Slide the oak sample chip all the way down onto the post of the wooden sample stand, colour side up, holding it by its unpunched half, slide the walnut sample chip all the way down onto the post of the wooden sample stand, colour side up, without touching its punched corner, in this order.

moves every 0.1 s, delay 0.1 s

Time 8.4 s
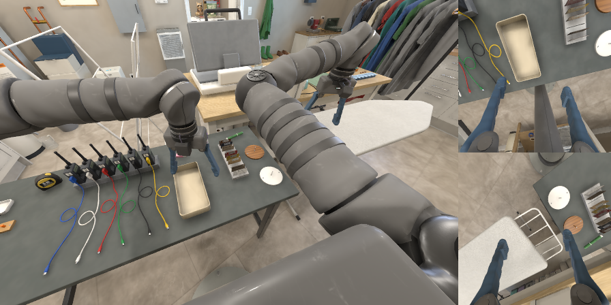C546 R586594380500600500400500506124e515545340 L472606328500600500600500494124e395536295

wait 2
R501501500500501500500
R503503500500503499500e502507502
R506505501499506498500e503513503
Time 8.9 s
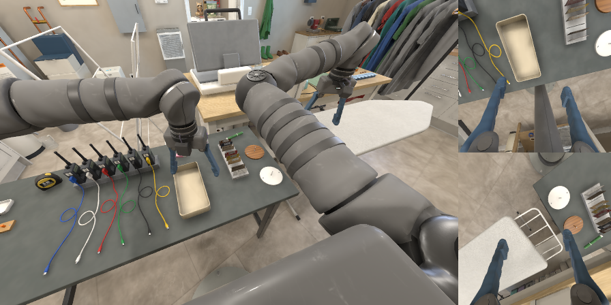C546 R586594380500600500400500507124e515546340 L472606328500600500600500494124e395536295

R509507501499508497500e504519504
R511509502499510496500e506525505
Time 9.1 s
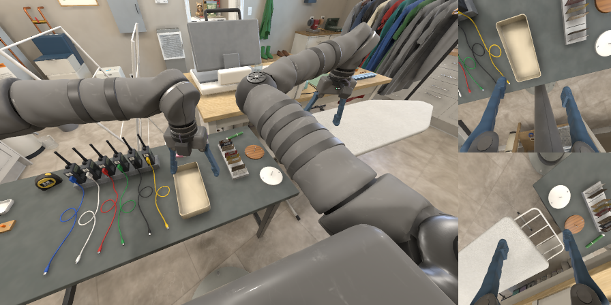C546 R587595380501600499401501510124e516549341 L472606328500600500600500494124e395536295

R513511502499512495500e508530505
R515513502499514494500e509536505
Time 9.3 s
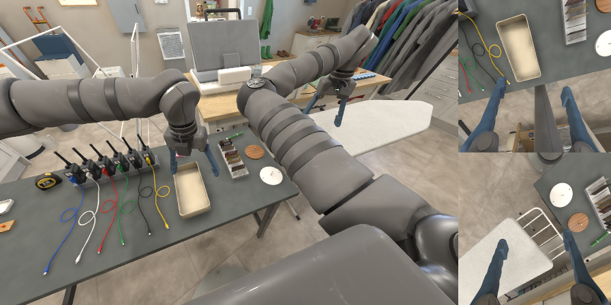C546 R589597380504600499401504516124e517553342 L472606328500600500600500494124e395536295

R517515502499515492500e511542504
R519517501499516491500e513547503
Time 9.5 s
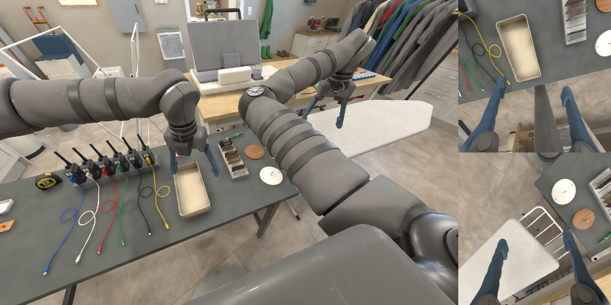C546 R592599381507600498403508524124e519560342 L472606328500600500600500494124e395536295

R519519501499517490500e515552501
R519521501499517488500e518556498
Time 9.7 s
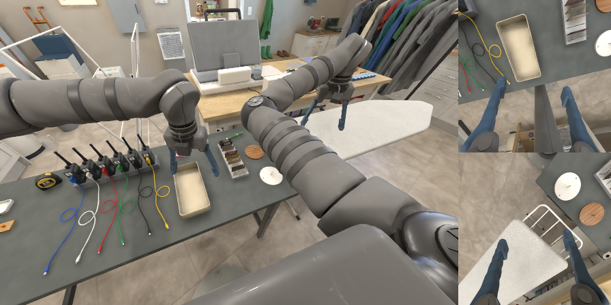C546 R595601381512599496406513533124e521568343 L472606328500600500600500494124e395536295

R518522502499517486500e520560495
R515523505500517485500e522563491
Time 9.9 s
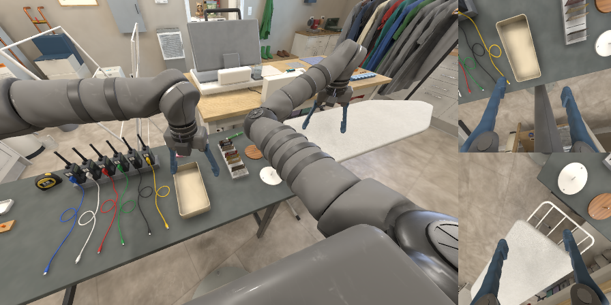C546 R598605381519598494411520542124e524578342 L472606328500600500600500494124e395536295

R510522511502516483500e524563486
R500519521506513482500e523561483
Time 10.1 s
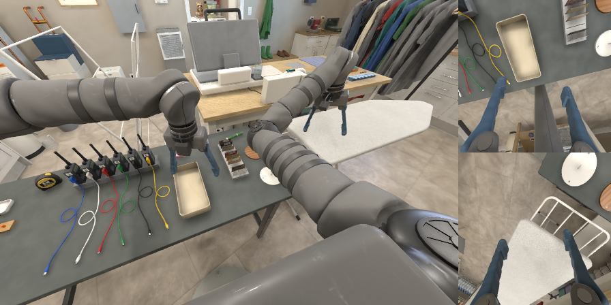C546 R601608382527596491418527550124e528588340 L472606328500600500600500494124e395536295

R485514533510509482500e521555480
R466510544514504484500e516546480
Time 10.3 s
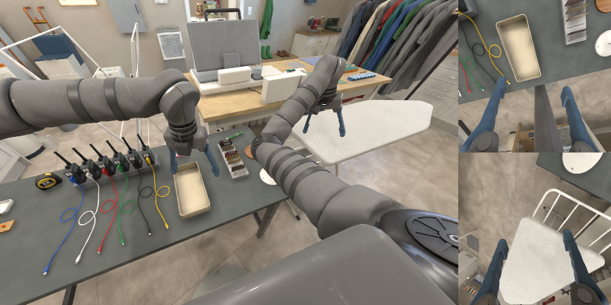C546 R601611386536593492426534557124e531598337 L472606328500600500600500494124e395536295

R447508551517499488500e512538481
R429510553519496492500e508531483
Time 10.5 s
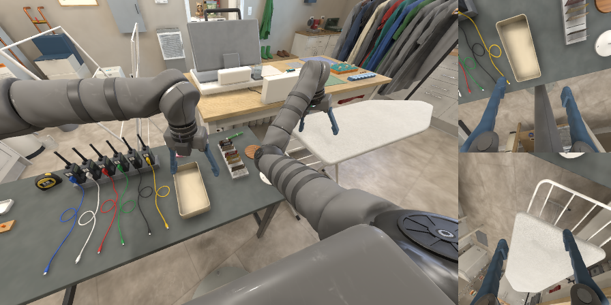C546 R595613393545589498430537562124e534604334 L472606328500600500600500494124e395536295

R416516550519493496500e507527484
R409527542518493502500e510526484
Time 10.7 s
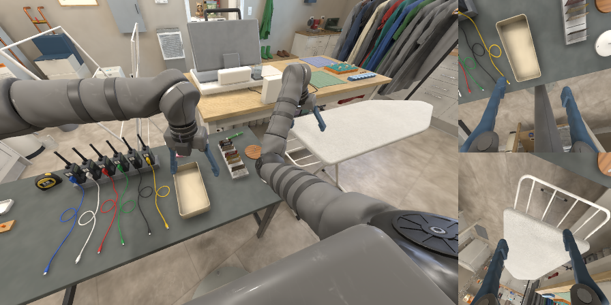C546 R583614402550586508431534564124e535609331 L472606328500600500600500494124e395536295

R412539531515493509500e517526484
R427547520513496517500e526525486
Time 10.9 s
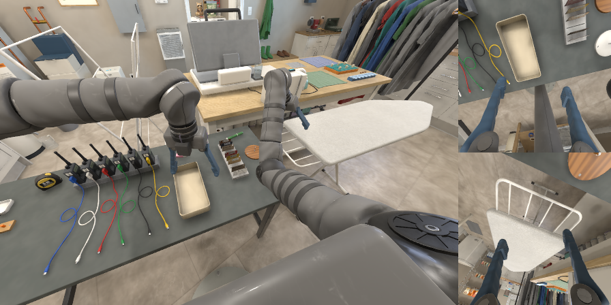C546 R568619409549585519428528564124e537613329 L472606328500600500600500494124e395536295

R446547511510498524500e535522488
R464540505508501529500e542519489
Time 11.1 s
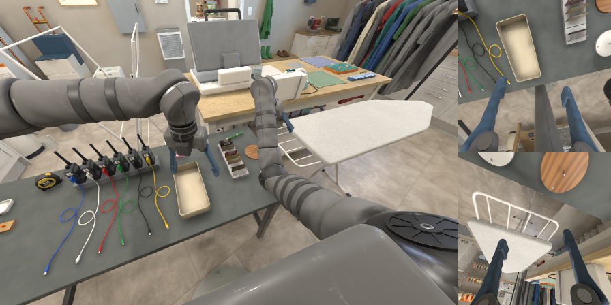C546 R557627412542587526425517564124e542617326 L472606328500600500600500494124e395536295

R477529501506502531500e547515491
R486518499505503532500e549512491
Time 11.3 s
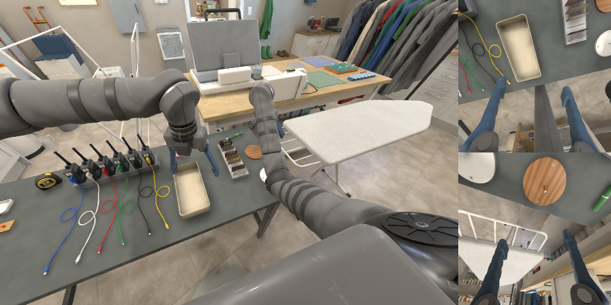C546 R551634413528592529424502565124e549620325 L472606328500600500600500494124e395536295

R491507496504504531500e549509491
R494498494503504530500e547506491
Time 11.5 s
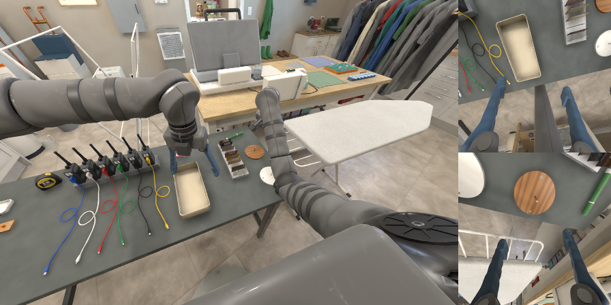C546 R549637412513594531426488566124e557622323 L472606328500600500600500494124e395536295

R495490492503503528500e545503491
R496485491502502526500e542501491
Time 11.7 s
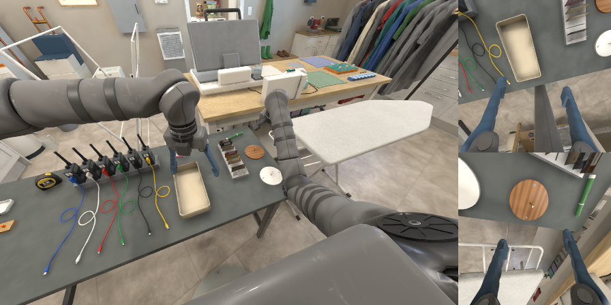C546 R548637411498594533431475568124e565623321 L472606328500600500600500494124e395536295

R496482489501502524500e538499492
R496480489500501521500e534498493
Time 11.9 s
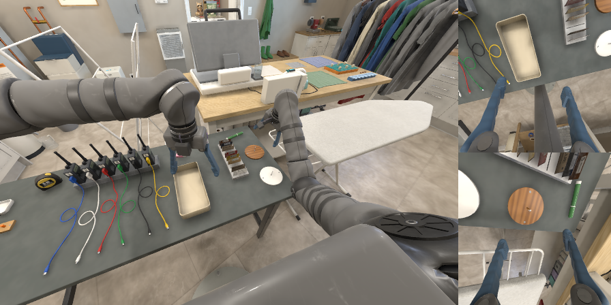C546 R547635409485593534436465568124e571623320 L472606328500600500600500494124e395536295

R496480488499501518500e529497493
R497482489499500515500e525497494
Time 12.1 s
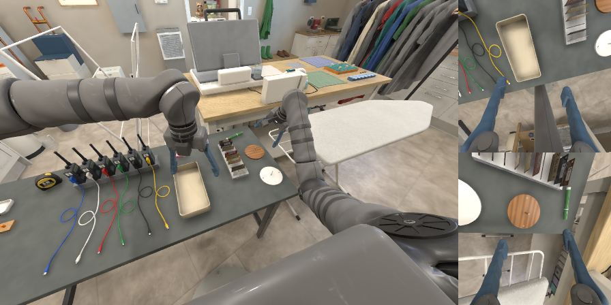C546 R546633407475591534441458569124e576623319 L472606328500600500600500494124e395536295

R497485490499500512500e520497495
R497488492499500509500e516497496
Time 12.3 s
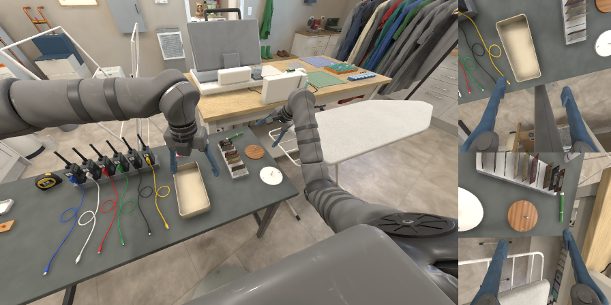C546 R546630405468589533444454569124e580622318 L472606328500600500600500494124e395536295

R498491494499500507500
R499495496
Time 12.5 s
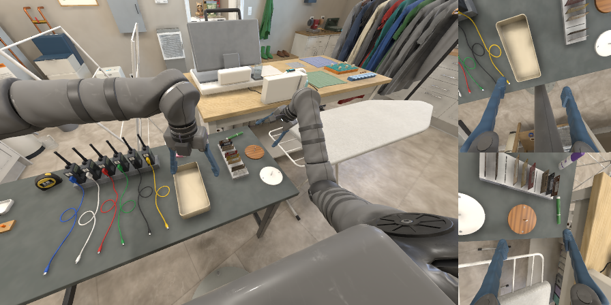C546 R545628404464587533447452569124e582622317 L472606328500600500600500494124e395536295

hold
hold
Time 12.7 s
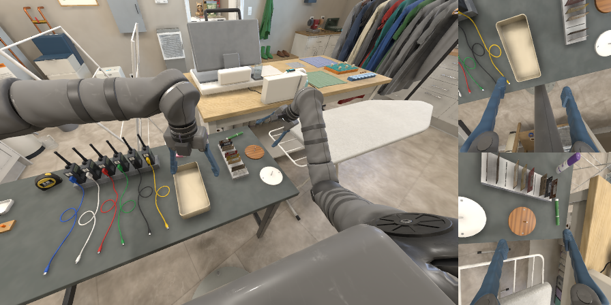C546 R545627403462586533448451570124e583622317 L472606328500600500600500494124e395536295

R500499500
hold
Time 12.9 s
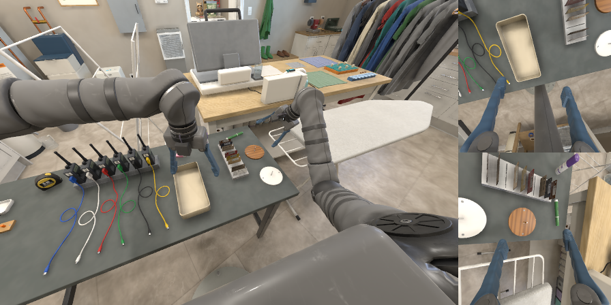C546 R545627403461586533448450570124e583622317 L472606328500600500600500494124e395536295

hold
R496500498497500501460
R490500495494501503460
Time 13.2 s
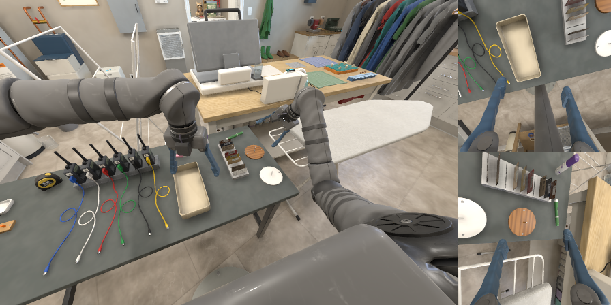C546 R545627403461586532448451570124e583622317 L472606328500600500600500494124e395536295

R482500490488502505460
R474501485484502507500e506486511
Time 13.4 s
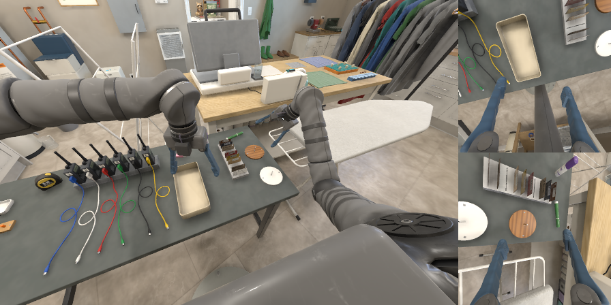C546 R542627402459587528450453573108e584620318 L472606328500600500600500494124e395536295

R469501482480502508460e506484513
R468501481479503509460e509481513
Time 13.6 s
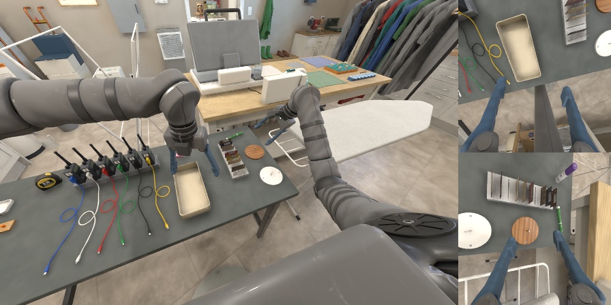C546 R537627399456588519453459578068e585617320 L472606328500600500600500494124e395536295

R467504480478503509460e511481512
R468507480478503509460e507485509
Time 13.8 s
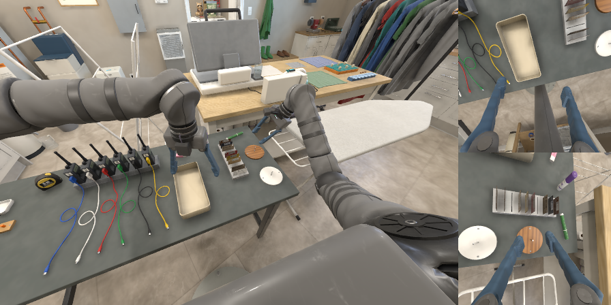C546 R532627396452587509456467584028e587614322 L472606328500600500600500494124e395536295

R467511480478503509500e499492507
R467514481478504510500e492498505
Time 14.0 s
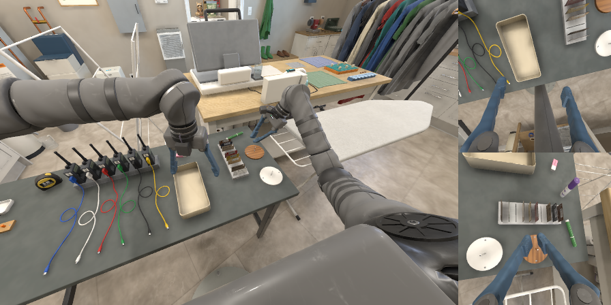C546 R526629392448585499459476588009e587612324 L472606328500600500600500494124e395535295

R467517481478504510500e487503503
R467519481478503509500e485506501
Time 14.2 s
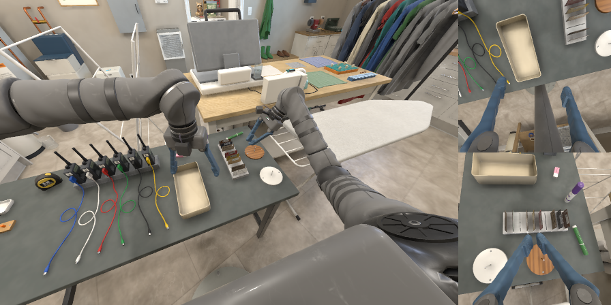C546 R521632389443581490462485591009e585613325 L472606328500600500600500494124e395535295

R468521482480503509500
R471522484482503508500
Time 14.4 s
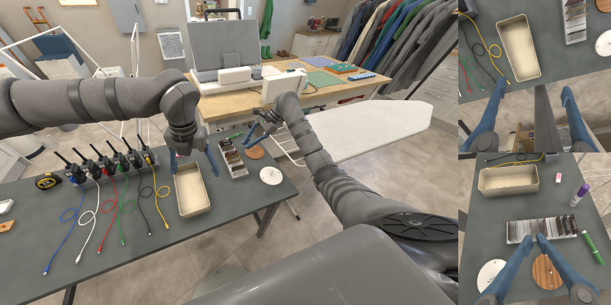C546 R515635386439577481464494593009e582614325 L472606328500600500600500494124e395535295

R480522488487502506500
R488520493492501503500
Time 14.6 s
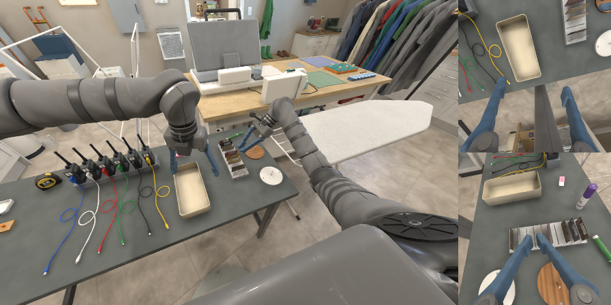C546 R511639384435572475466502594009e580615324 L472606328500600500600500494124e395535295

R495513497
R498507499
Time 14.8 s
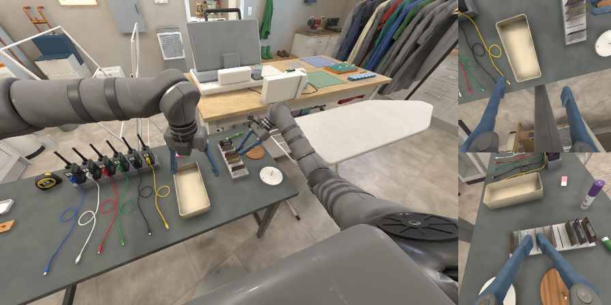C546 R510642383435571473466504594009e579616324 L472606328500600500600500494124e395536295

hold
hold
